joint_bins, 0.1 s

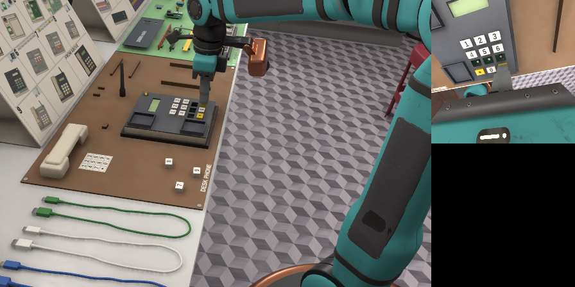R joints 23 -9 121 0 68 138, 500 -189 47, 0 -1 -100, 33 -94 1, 0. Camera 49 745 635, 33 -75 -57, -89 -45 8

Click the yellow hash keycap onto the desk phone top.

128 128 129 128 127 128 0
